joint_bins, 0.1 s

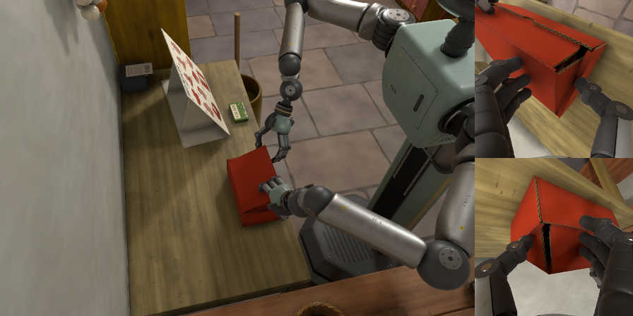R joints 88 54 -107 126 -37 -24 23, 507 -93 943, 42 45 -79, -62 78 12, 60, tips 0 -37 144, 23 40 146, 0 40 147, -23 43 147. L joints 76 50 -84 104 -56 7 66, 546 101 957, 11 -58 -81, -19 79 -59, 58, tips 0 37 145, 23 -47 146, 0 -38 147, -23 -38 146. Torso joints 766. Base. Camera 796 666 1961, -14 -59 -79, -98 22 1

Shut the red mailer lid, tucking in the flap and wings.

129 133 128 131 127 130 126 128 128 126 129 128 128 128 128 128 128 128 128 128 125 129 127 128 130 127 126 133 128 128 128 128 129 128 128 128 128 128 128 128 128 128 128 128
